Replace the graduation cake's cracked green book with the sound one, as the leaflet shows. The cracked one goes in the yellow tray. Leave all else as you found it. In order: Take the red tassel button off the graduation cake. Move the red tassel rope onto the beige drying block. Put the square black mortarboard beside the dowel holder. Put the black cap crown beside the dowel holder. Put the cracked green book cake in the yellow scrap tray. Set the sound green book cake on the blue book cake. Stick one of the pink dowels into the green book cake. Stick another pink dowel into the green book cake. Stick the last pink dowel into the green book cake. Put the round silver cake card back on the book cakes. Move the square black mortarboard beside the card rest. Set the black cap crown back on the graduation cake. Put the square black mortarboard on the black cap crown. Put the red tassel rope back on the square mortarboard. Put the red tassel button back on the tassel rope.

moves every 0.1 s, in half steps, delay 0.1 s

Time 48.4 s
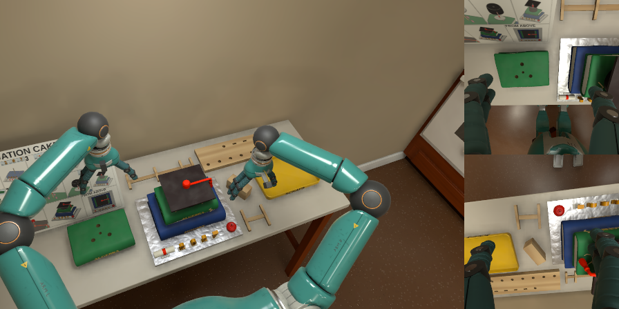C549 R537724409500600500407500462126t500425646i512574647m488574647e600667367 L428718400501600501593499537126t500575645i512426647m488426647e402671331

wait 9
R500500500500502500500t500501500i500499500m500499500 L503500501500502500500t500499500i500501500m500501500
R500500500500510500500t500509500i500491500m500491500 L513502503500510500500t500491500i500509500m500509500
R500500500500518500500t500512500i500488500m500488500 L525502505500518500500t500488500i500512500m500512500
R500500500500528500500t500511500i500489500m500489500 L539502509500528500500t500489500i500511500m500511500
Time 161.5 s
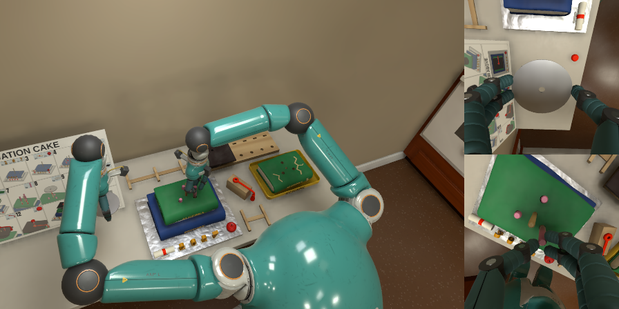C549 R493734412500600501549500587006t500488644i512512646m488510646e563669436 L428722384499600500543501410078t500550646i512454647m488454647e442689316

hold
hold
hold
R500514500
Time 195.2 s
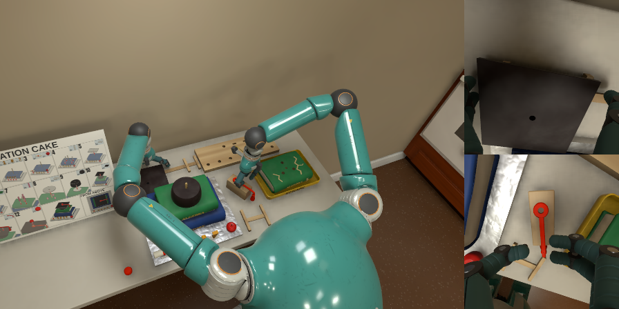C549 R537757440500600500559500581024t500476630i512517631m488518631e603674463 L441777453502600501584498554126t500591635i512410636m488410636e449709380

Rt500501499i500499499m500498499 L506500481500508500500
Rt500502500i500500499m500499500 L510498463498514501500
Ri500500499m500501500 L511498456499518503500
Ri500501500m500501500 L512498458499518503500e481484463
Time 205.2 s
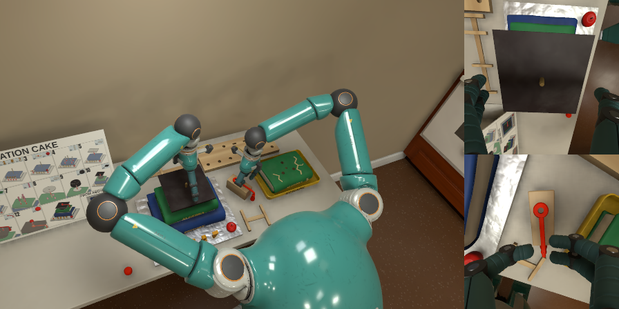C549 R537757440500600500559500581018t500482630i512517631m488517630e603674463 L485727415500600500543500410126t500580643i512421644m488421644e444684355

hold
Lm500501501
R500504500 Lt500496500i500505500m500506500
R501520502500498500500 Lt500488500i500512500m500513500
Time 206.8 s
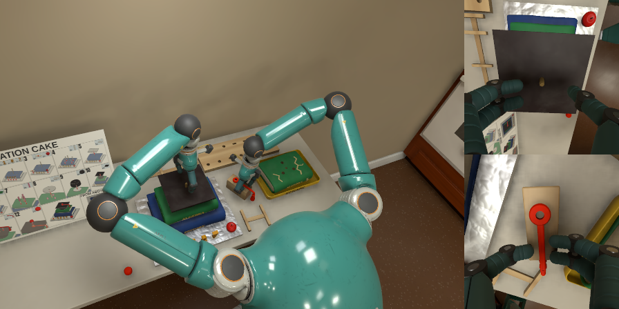C549 R537768440500600500558500581018t500482630i512517631m488517630e600678465 L485727415500600500543500410058t500544644i512469632m488470631e444684355

R500502500 Lt500488489i500502500
R500504500i500495500m500495500 Lt500490492i500503500
Rt500503500i500496500m500496500 Lt500499503m500502500
Rt500500499i500499499m500499499 Lt500506504m500501500
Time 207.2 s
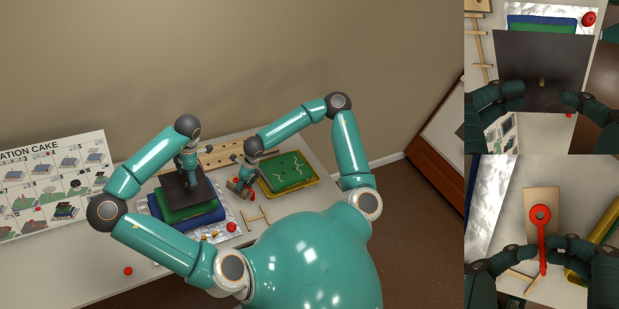C549 R537768440500600500558500581009t500486629i512512631m488512630e600678465 L485727415500600500543500410040t500529630i512472631m488473630e444684355

Rt500501499i500498499m500498499 Lt500501499
Rt500501499i500498499 Lt500497496
hold
hold
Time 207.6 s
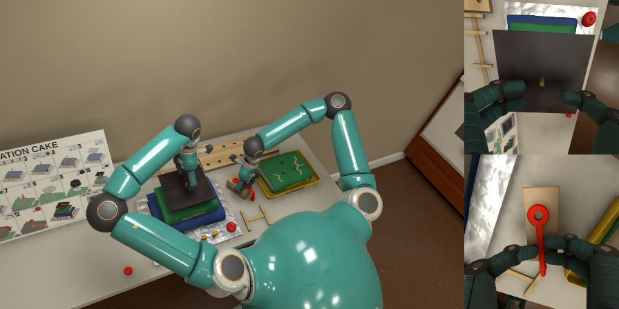C549 R537769440500600500558500581006t500487628i512510630m488511630e600678465 L485727415500600500543500410041t500531630i512473631m488473630e444684355

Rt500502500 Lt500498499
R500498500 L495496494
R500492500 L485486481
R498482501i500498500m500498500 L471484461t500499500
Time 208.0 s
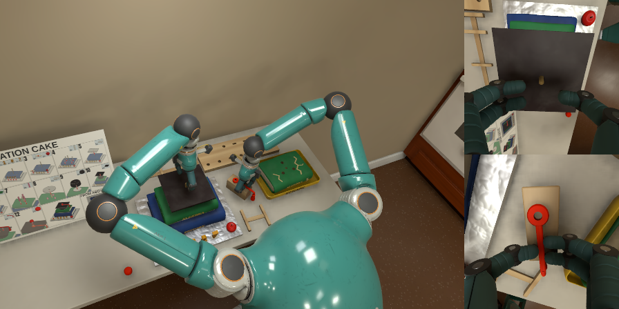C549 R537768440500600500558500581006t500488629i512510630m488511630e600678465 L484726414500600500543500410038t500529629i512473631m488473630e444684354

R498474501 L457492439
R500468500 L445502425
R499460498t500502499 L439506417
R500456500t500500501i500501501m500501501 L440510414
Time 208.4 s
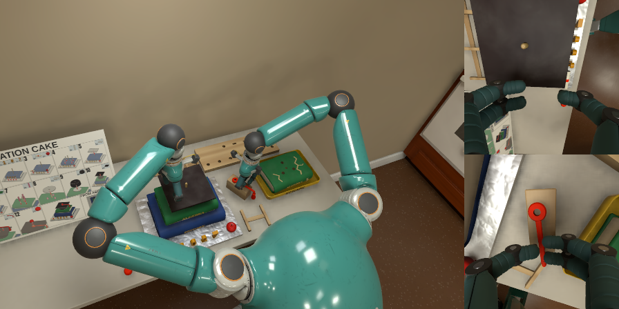C549 R537762441500600500558500581003t500489629i512509630m488509630e602676464 L474725400500600500543500410038t500528629i512473631m488473630e441685339

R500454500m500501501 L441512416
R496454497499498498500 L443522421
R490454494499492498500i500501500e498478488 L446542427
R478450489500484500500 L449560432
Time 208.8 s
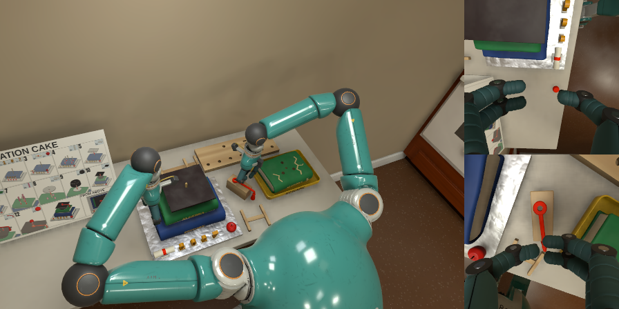C549 R537752440500600500557500582004t500489629i512509631m488510631e605673463 L461729382500600500543500410038t500528629i512473631m488473630e442689315

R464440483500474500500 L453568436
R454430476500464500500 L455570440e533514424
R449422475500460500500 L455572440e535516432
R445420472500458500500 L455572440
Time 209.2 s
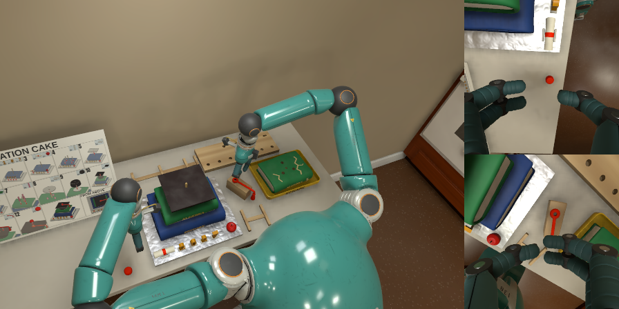C549 R530740437500600500541500591004t500489630i512510631m488510631e600668459 L452743369500600500543500410038t500528629i512473631m488473630e449691296

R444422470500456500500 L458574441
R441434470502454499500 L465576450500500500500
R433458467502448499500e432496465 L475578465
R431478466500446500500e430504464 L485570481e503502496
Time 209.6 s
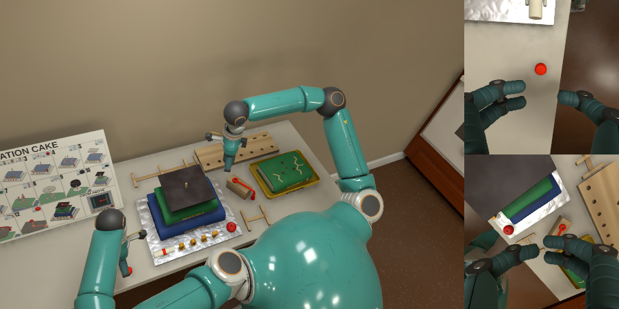C549 R516722429500600500503500600004t500489630i512510631m488510631e588665453 L443761356500600500543500410038t500528629i512473631m488473630e457692284

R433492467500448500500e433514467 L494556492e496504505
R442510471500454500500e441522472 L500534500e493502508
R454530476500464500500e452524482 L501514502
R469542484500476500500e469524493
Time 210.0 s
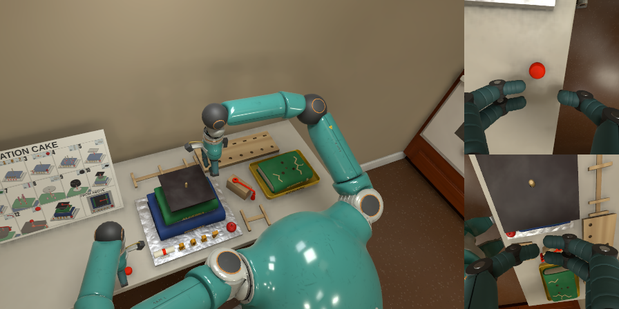C549 R502722422500600500466500594004t500489630i512510631m488510631e574668445 L441772354500600500543500410038t500528629i512473631m488473630e457692285

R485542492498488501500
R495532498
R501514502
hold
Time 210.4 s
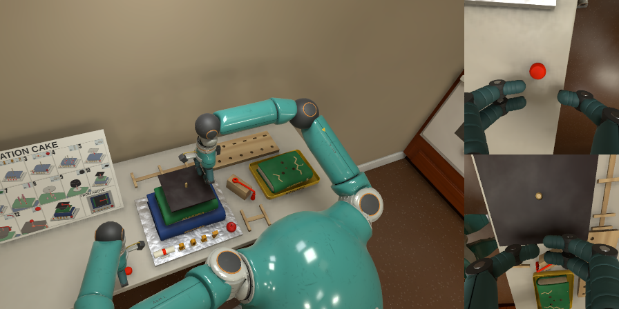C549 R499730421500600500459500591004t500489630i512510631m488510631e569672445 L441772354500600500543500410038t500528629i512473631m488473630e456692285

R500500500
hold
R505496502500502500500t500493500i500507500m500507500
R514486506500510500500
R527482513500522500500
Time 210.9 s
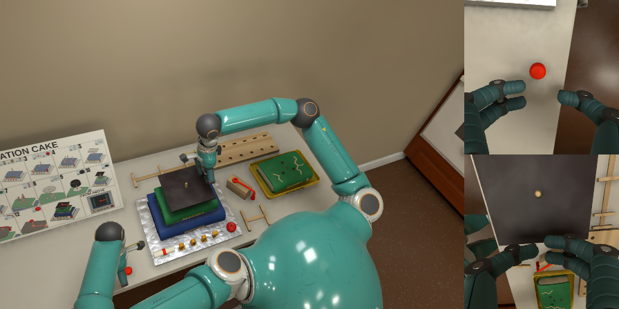C549 R500729421500600500460500592010t500486630i512513631m488513631e570672445 L441772354500600500543500410038t500528629i512473631m488473630e456692285

R542488521500532500500
R556500530500542500500
R566512536500552500500e567480529 L500500500
R573528537500558500500
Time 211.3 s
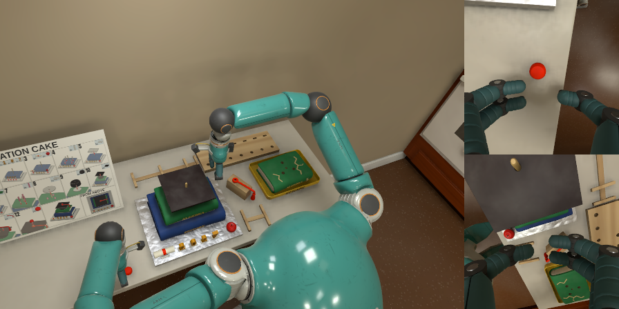C549 R508727425500600500482500598018t500482629i512517631m488517631e578669450 L441772354500600500543500410038t500528629i512473631m488473630e456692285

R573548537500558500500
R568568537500554500500
R562580533500548500500
R555582528500544500500e541518524
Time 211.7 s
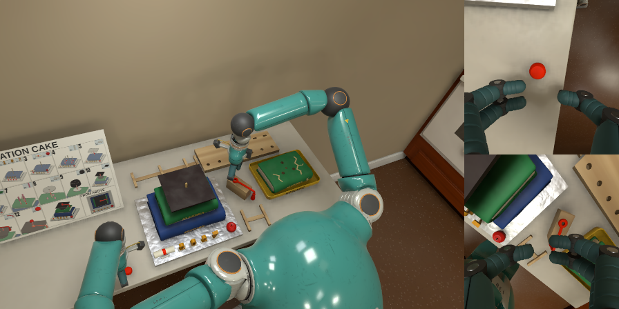C549 R525740434499600500529500596018t500482630i512517631m488517631e594669457 L441772354500600500543500410038t500528629i512473631m488473630e457692285

R550576526499540498500e534516518
R542562521502532499500
R531546516502524499500
R518530509500516500500
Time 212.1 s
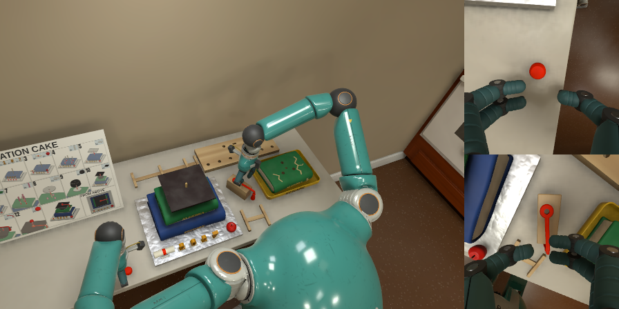C549 R536755439500600500554500584018t500482630i512517631m488517631e602672462 L441772354500600500543500410038t500528629i512473631m488473630e457693285

R509514504
R501502502
hold
hold
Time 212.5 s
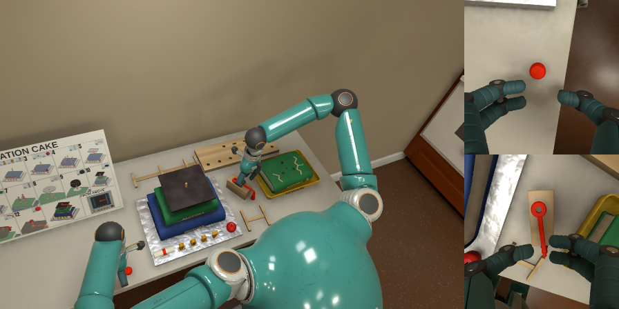C549 R537758440500600500558500581018t500482630i512517631m488517631e604674463 L441772354500600500543500410038t500528629i512473631m488473630e457692285

R500520500500494500500
R498538501500490500500
R498542501500490500500
R498536501500494500500
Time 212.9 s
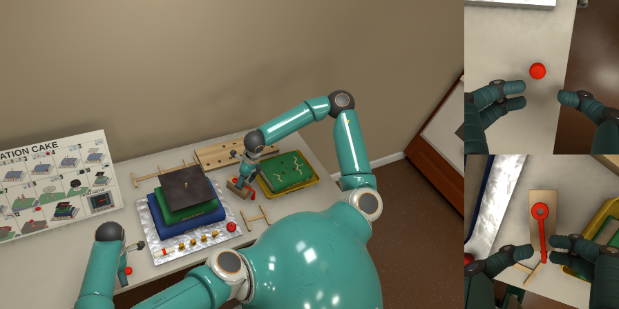C549 R537763441500600500554500584018t500482630i512517631m488517631e602676464 L441772354500600500543500410038t500528629i512473631m488473630e457692285

R502528499
R500518500
R500510500
hold
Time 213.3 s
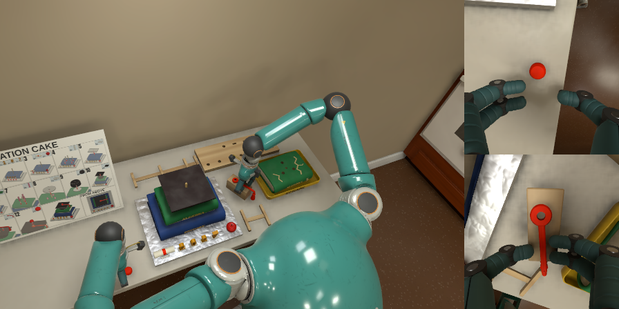C549 R537768441500600500553500585018t500482629i512517631m488517630e600679465 L441772354500600500543500410038t500528629i512473631m488473630e457692285

hold
Rt500506500i500495500m500495500
hold
Ri500495500
Rt500499500i500500501m500500501
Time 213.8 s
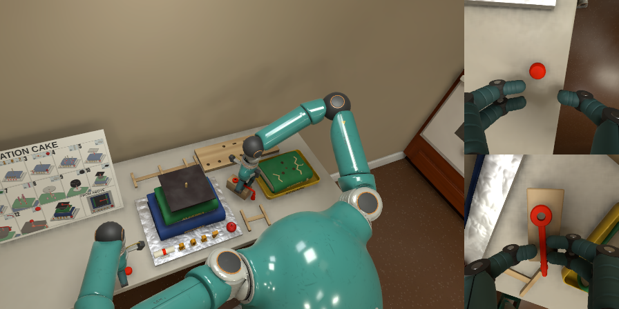C549 R537768441500600500553500585011t500486629i512514630m488514630e600679465 L441772354500600500543500410038t500528629i512473631m488473630e457692285

Rt500500499i500499499m500499499
Rt500501499i500499499m500499499
hold
Rm500499500
hold
Ri500499500
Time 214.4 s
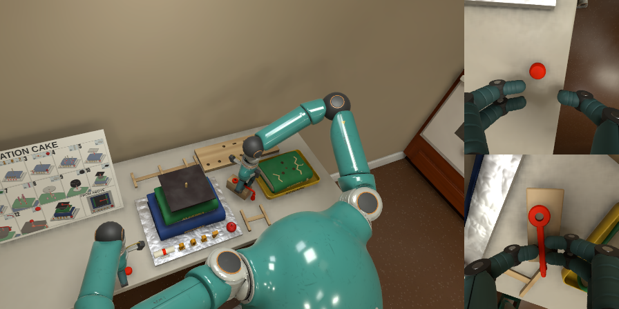C549 R537769441500600500553500585007t500488628i512512629m488512629e600680465 L441772354500600500543500410038t500528629i512473631m488473630e457692285

hold
hold
R500496500t500501500m500499500
R500492500
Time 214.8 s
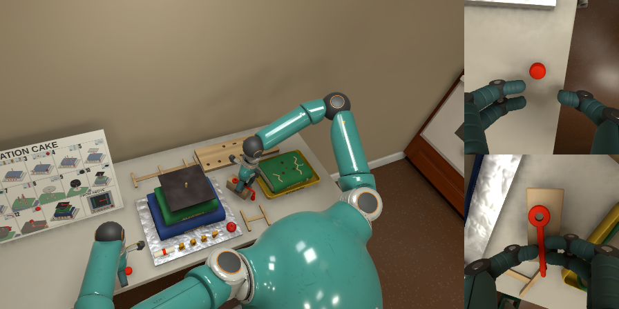C549 R537769441500600500553500585006t500488628i512511629m488512629e600680465 L441772354500600500543500410038t500528629i512473631m488473630e457692285

R500488500i500499500
R500488500
R498488501t500501500
R498488501m500498500e502488495
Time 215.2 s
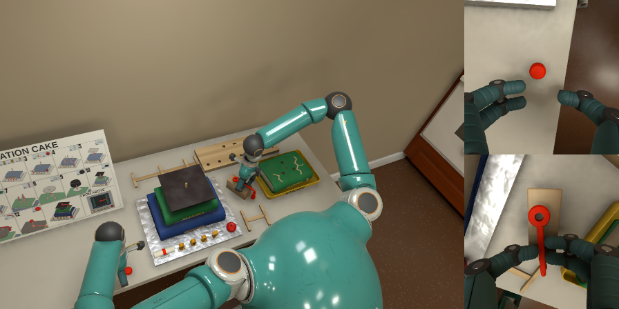C549 R537766441500600500553500585006t500488628i512511630m488511630e601679465 L441772354500600500543500410038t500528629i512473631m488473630e457692285

Ri500499500
hold
Ri500498500
Rt500502499
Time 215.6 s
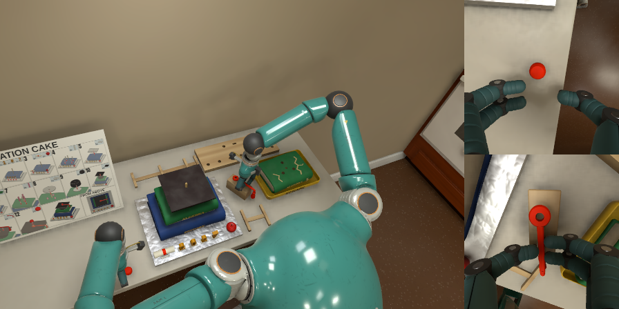C549 R537765441500600500553500585006t500488629i512511630m488511630e601677464 L441772354500600500543500410038t500528629i512473631m488473630e457693285

R500496500
R500480500
R500462500
R502454499m500498499
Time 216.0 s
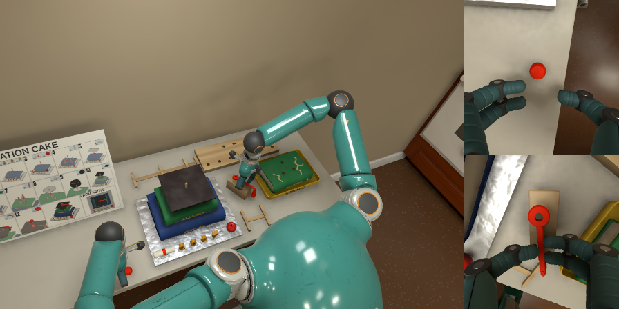C549 R537763441500600500553500585005t500488629i512510630m488511630e602676464 L441772354500600500543500410038t500528629i512473631m488473630e457693285

R500452500500498500500
R495452498500496500500
R488452495500492500500
R475444486500482500500
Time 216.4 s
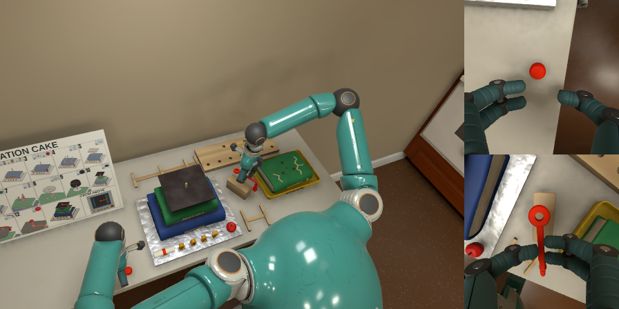C549 R536751440500600500551500586005t500488629i512510630m488510630e604673463 L441772354500600500543500410038t500528629i512473631m488473630e457693285

R459436478499472498500e469476480
R453428475499466498500e460474476
R450426474500464500500e459478474
R450426474500464500500
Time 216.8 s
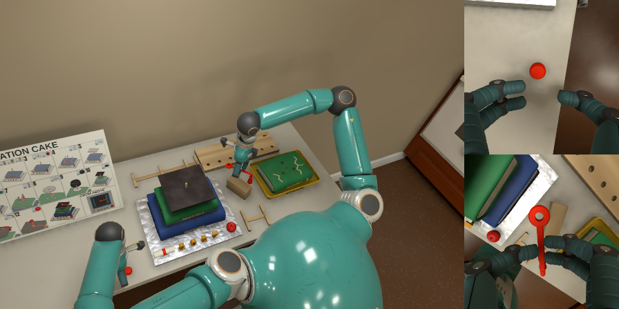C549 R527737436500600500531500595005t500488629i512510630m488510630e599668459 L441772354500600500543500410038t500528629i512473631m488473630e456692285

R450430474500464500500
R450440474500462500500
R450458474500462500500
R450476474500464500500
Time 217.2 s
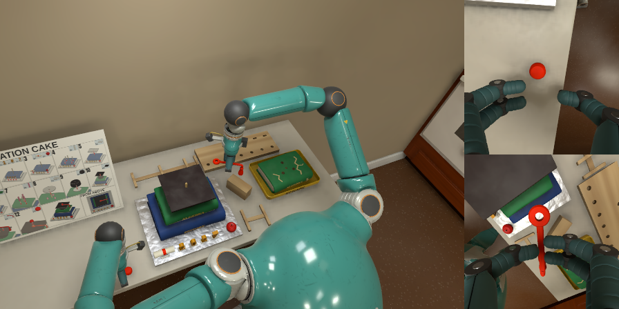C549 R517722430500600500502500600005t500488629i512510630m488510630e589665453 L441772354500600500543500410038t500528629i512473631m488473630e457692285

R450490474500464500500
R450498474500464500500e450508474
R450506474500464500500e452510473
R454520476500468500500
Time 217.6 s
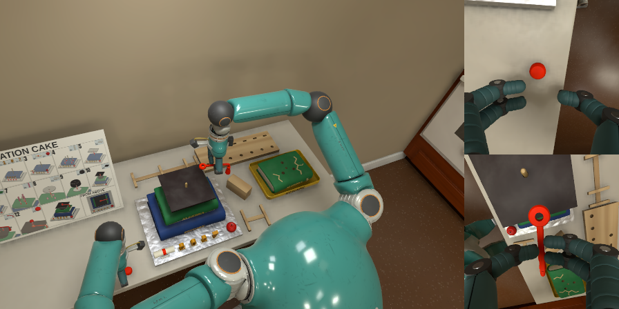C549 R507720425500600500478500598005t500488629i512510630m488510630e578666447 L441772354500600500543500410038t500528629i512473631m488473630e457692285

R463538481500472500500
R478544489501484502500
R491538496501494502500
R498522501
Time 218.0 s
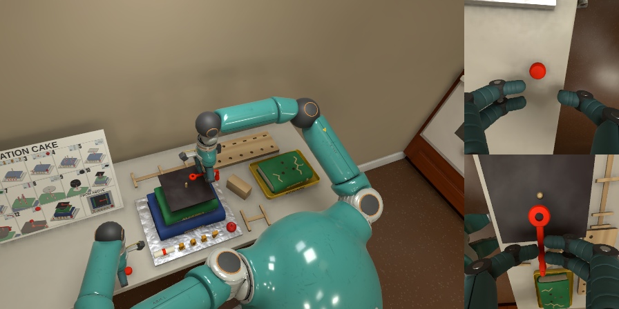C549 R499727420500600500459500591005t500488629i512510630m488510630e569671444 L441772354500600500543500410038t500528629i512473631m488473630e457693285

hold
hold
hold
R488504495
R475506491
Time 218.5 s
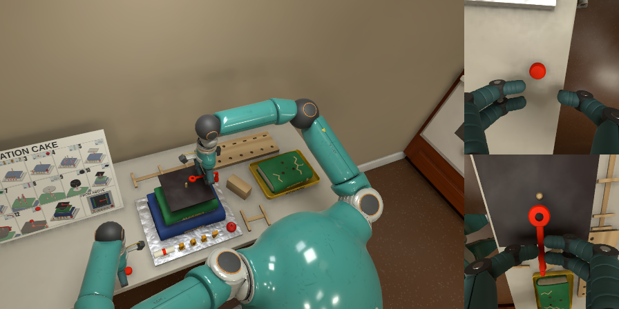C549 R499730420500600500458500591005t500488629i512510630m488510630e569672445 L441772354500600500543500410038t500528629i512473631m488473630e457692285

R477510490
R485512492
R492512497
R498510501
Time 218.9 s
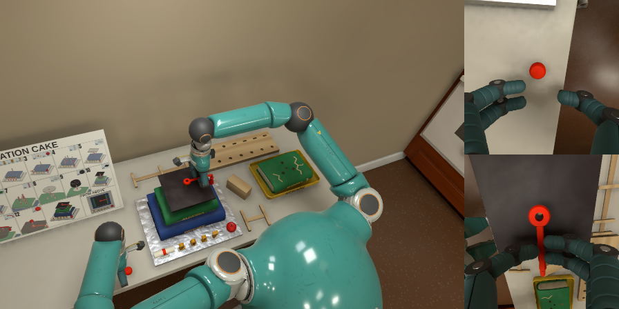C549 R494732418500600500459500591005t500488629i512510630m488510630e565674442 L441772354500600500543500410038t500528629i512473631m488473630e457692285

R500506500
R500502500
hold
hold
R500508500
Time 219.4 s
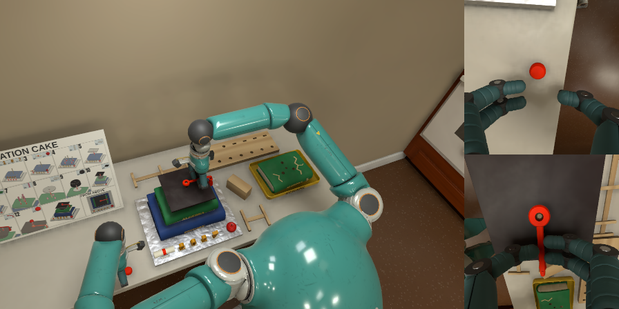C549 R494733419500600500459500591005t500488629i512510630m488510630e564675442 L441772354500600500543500410038t500528629i512473631m488473630e457692285

R500516500
R500516500
R500510500e500500500
Re501494497
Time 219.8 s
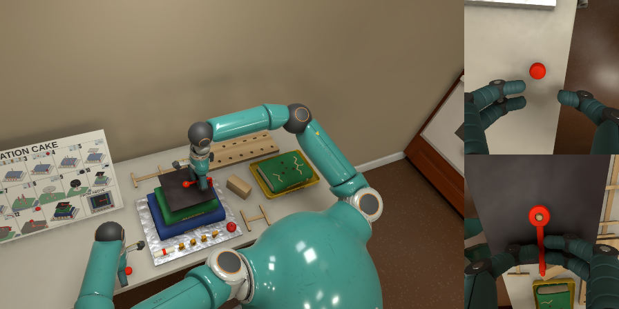C549 R494735419500600500459500591005t500488629i512510630m488510630e564676443 L441772354500600500543500410038t500528629i512473631m488473630e457693285

hold
R500500500
hold
Rt500502500
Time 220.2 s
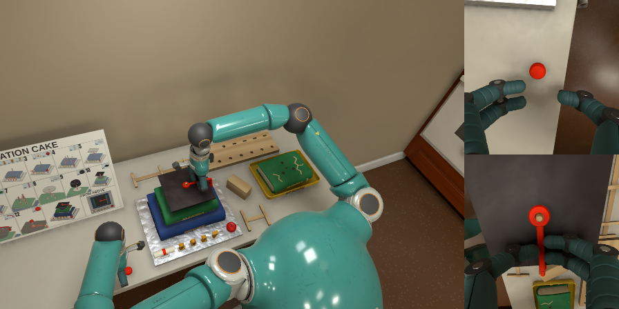C549 R494736418500600500459500591005t500488629i512510630m488510630e564676443 L441772354500600500543500410038t500528629i512473631m488473630e456692285

Rt500501500i500499500m500499500
R500498500t500499500i500501500m500501500
R500496500t500497500i500502500m500502500
R500492500t500496500i500504500m500504500
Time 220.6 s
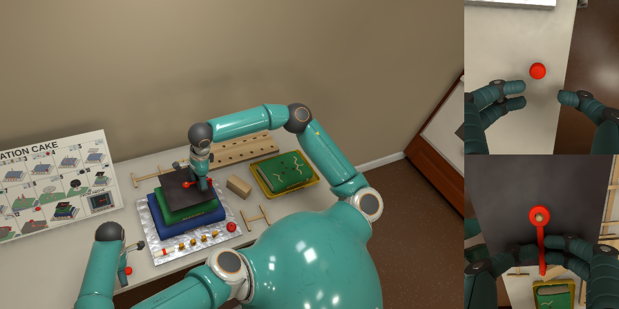C549 R494736419500600500459500591006t500488629i512511630m488511630e564676443 L441772354500600500543500410038t500528629i512473631m488473630e456692285

R500476500t500495500i500505500m500505500
R504460503t500492500i500509500m500509500
R524458512t500493500i500508500m500508500
R550466526
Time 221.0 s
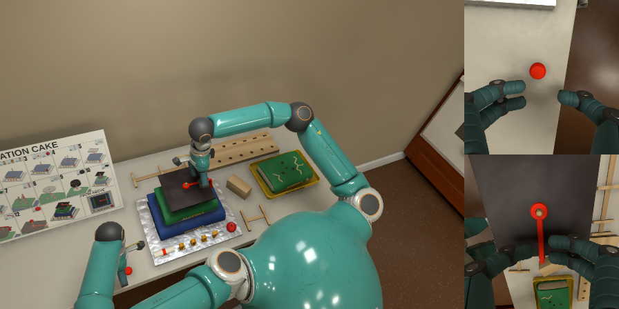C549 R494731419500600500459500591017t500482629i512516630m488516630e565674442 L441772354500600500543500410038t500528629i512473631m488473630e456692285

R569480538
R582492545e579486549
R587500547e586490548
R585500546e585494542
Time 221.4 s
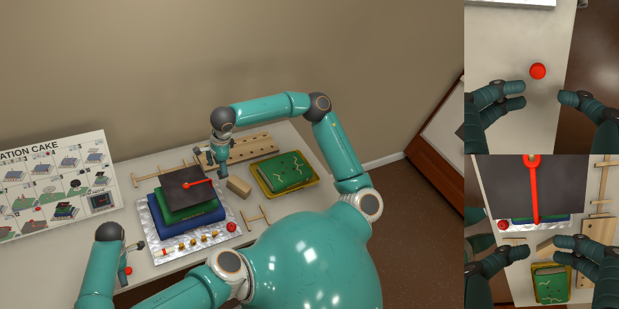C549 R511726428500600501459499591027t500477629i512522630m488522630e579670451 L441772354500600500543500410038t500528629i512473631m488473630e457692285

R576500542
R566500536499500498500
R550500528
R534500518
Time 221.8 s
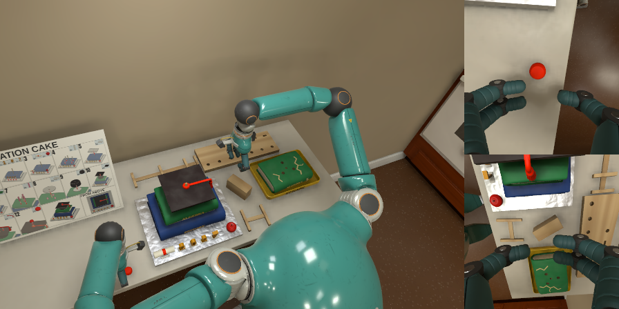C549 R527726437500600500459500591027t500477629i512522630m488522630e596670459 L441772354500600500543500410038t500528629i512473631m488473630e457692285

R518500509
hold
hold
hold
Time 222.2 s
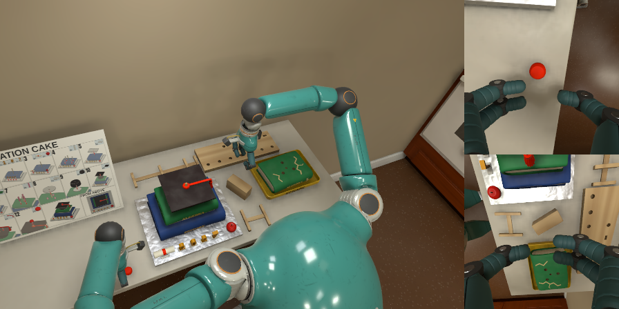C549 R530726438500600500458500591027t500477629i512522630m488522630e601670461 L441772354500600500543500410038t500528629i512473631m488473630e457692285

L508514507
L515526515
L515530517
L512528514
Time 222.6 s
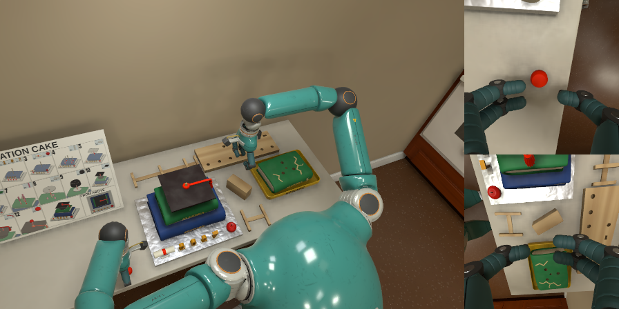C549 R530726438500600500459500591027t500477629i512522630m488522630e601670461 L443775356500600500543500410038t500528629i512473631m488473630e455692287

L506524508
L501518502
L500516500
L500516500
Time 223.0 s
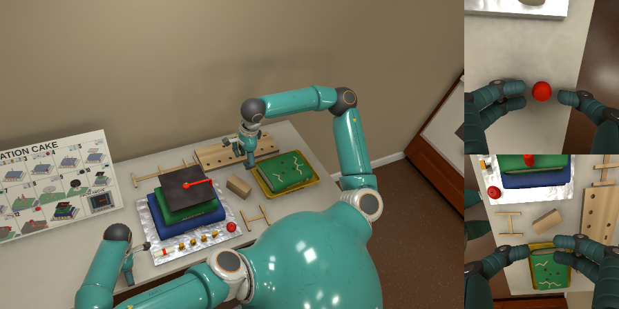C549 R530726438500600500459500591027t500477629i512522630m488522630e601670461 L445780358500600500543500410038t500528629i512473631m488473630e453692290

hold
hold
Lm500499501
hold
hold
Li500500501
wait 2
Lt500495500i500504501m500504501
hold
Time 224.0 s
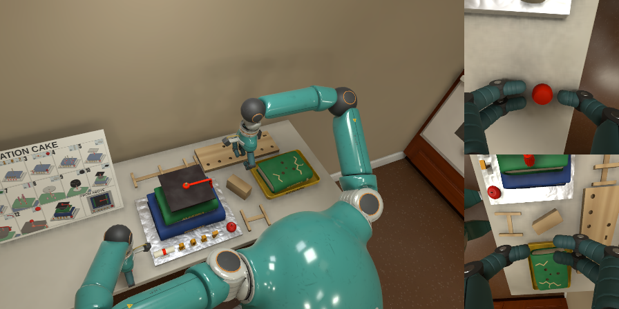C549 R530726438500600500459500591027t500477629i512522630m488522630e601670461 L445781358500600501543500410037t500528629i512473630m488474630e452692291

L501502497i500505500m500505500
Lt500497500i500505500m500505500
Li500505500m500505500
Lt500498500i500504500m500505500
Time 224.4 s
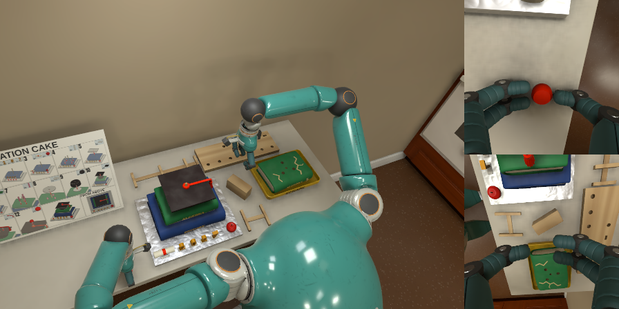C549 R530726438500600500459500591027t500477629i512522630m488522630e601670461 L445781358500600500543500410026t500523629i512479630m488479630e452692290

Lt500497500i500504500m500505500
Lt500497500i500504500m500504500
Lt500496500i500504500m500504500
Lt500501500i500499500m500500501
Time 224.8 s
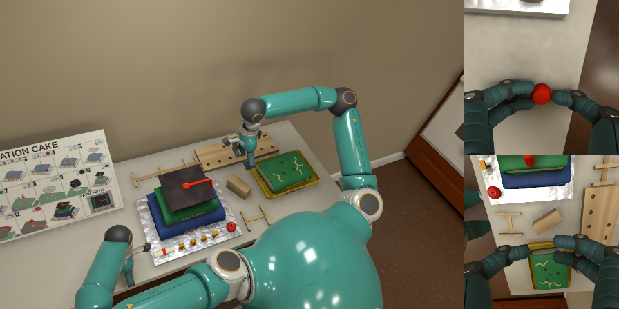C549 R530726438500600500459500591027t500477629i512522630m488522630e601670461 L445781358500600500543500410019t500520629i512483630m488484630e452692290

Lt500499499i500501500m500501500
Lt500498498i500501499m500501499
hold
Lt500497499i500503499m500502499
